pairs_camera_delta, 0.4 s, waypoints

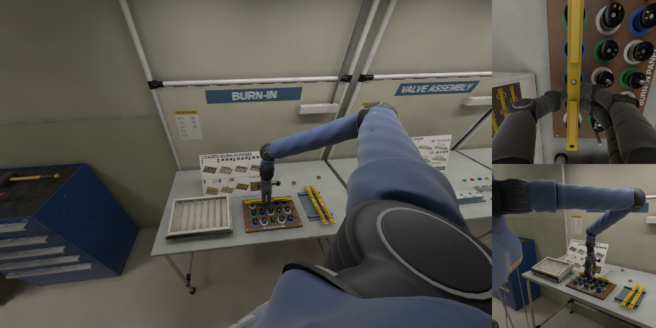R 116 227 1022, 3 77 64, 7 64 -77, 16, tips 0 -21 176, 15 17 178, -15 18 177. Base. Camera 889, 0 -77 -64

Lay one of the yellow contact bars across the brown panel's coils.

position x=+0 y=+3 z=+2 rotation rx=-0.1 ry=+0.5 rz=-0.2 grip=-15 thumb thumb_x=+0 thumb_y=+17 thumb_z=-7 index index_x=+0 index_y=-12 index_z=-5 middle middle_x=+0 middle_y=-12 middle_z=-5 | base forward=+0 left=+0 turn_left=+0.0
